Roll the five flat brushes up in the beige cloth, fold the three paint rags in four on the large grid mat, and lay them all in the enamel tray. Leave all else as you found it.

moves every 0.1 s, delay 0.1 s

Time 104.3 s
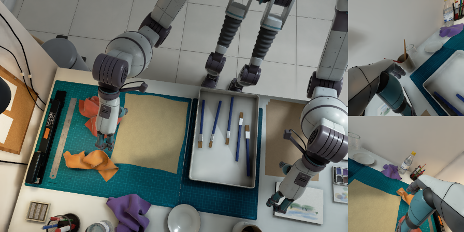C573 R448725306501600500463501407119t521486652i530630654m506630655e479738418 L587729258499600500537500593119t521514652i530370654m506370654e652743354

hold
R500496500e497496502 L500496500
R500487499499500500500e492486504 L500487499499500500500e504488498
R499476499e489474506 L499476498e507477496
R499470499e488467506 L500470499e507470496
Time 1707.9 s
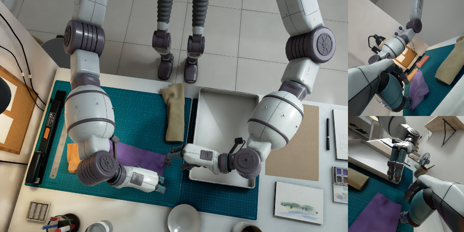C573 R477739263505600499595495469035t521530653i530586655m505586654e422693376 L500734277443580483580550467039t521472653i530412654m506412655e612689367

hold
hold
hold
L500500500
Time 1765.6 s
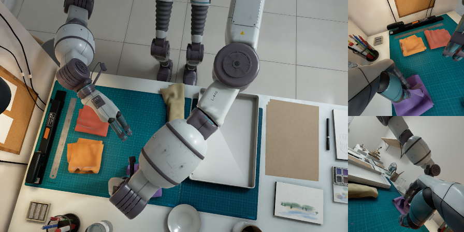C573 R451732308532586460553449433050t521523653i530593655m506593655e395735449 L462743262541589521590456508000t521453654i530436655m505439654e537657330

L492507499499496494500
L492507499499497495500
L493507500499498496500
L495508499498499496500
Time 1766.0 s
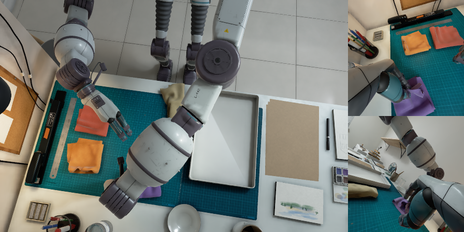C573 R451732308532586460553449433050t521523653i530593655m506593655e395735449 L459746262547585523585450513000t521453654i530436655m505439654e526658333

L495509499498499496500
L494509500498499496500
L495508500498499497500
L497504499499500498500
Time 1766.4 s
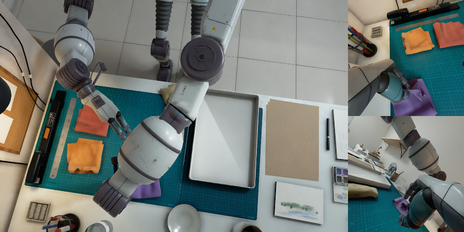C573 R451732308532586460553449433050t521523653i530593655m506593655e395735449 L457749262551583522582445516000t521453654i530436655m505439654e517660336

L499502499
L499500500
hold
hold
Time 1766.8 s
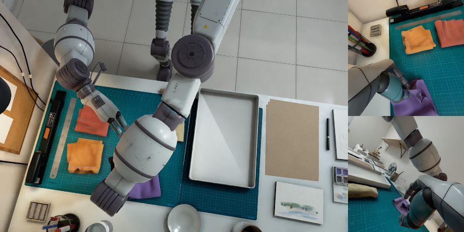C573 R451732308532586460553449433050t521523653i530593655m506593655e395735449 L456750262552582522581444516000t521453654i530436655m505439654e512661338

hold
hold
hold
L501500500499501500500t503478493
L502500501498501501500t502482494i499511496m501502498
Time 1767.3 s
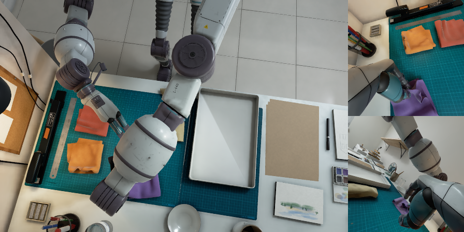C573 R451732308532586460553449433050t521523653i530593655m506593655e395735449 L456750262552583521581444516000t521453654i530436655m505439654e512661338

L503500501498501501500t501492497i499500499m501496499
L503499501499501501500t501494498i499499499m500497500
L502499501499502501500t501499499i499495500m500494501
L502499501498502501500t501499500i500499499
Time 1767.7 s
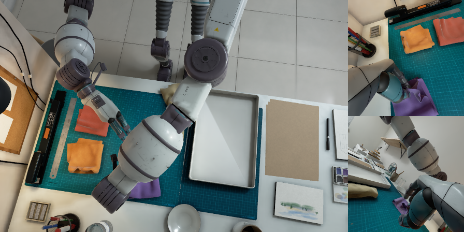C573 R452732308532586460553449433050t521523653i530593655m506593655e395735449 L457750262552584518582445516000t521452653i530433655m506435654e520660335

L503500501498502501500t501503499i500497498m500493500
L503500501498502501500t501501500i500499499m500498500
L500501500497502502500t501505500i500495499m500497500
L495500500496503503500t500503500i500497500
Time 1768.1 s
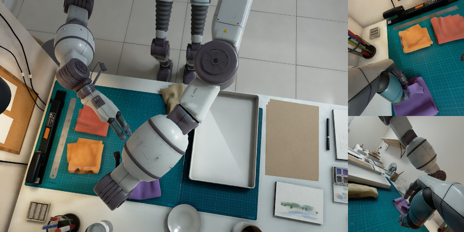C573 R451732308532586460553449433050t521523653i530593655m506593655e395735449 L458750262551585514583447515003t522453653i530430654m506430655e527659333

L494500500496504503500t500506500i500495501m500495500
L493500500496504503500t500502500i500499501m500498500
L494501501496504502500t500505500i500496501m500495500
L494500501495504502500t500504500i500496500m500496500
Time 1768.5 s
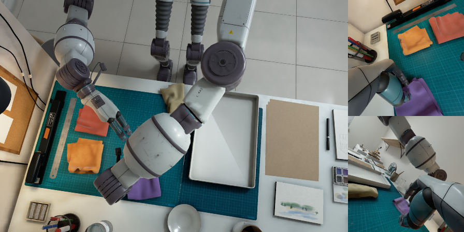C573 R451732308532586460553449433050t521523653i530593655m506593655e395735449 L456750262548587506586451514012t522458653i530426655m506426655e531659331

L493500500495504503500m500496500
L492499499495505504500
L492499500495505504500t500501500
L492499500494505504500
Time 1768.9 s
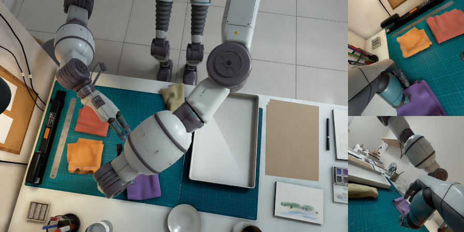C573 R451732308532586460553449433050t521523653i530593655m506593655e395735449 L452750261545589497589456512019t521462653i530422655m506422655e535658330

L492499500494505504500
L492498500495505504500t500501500m500499500
L495491500495504505500
L498484501496504506500t500502500i500499500m500498500
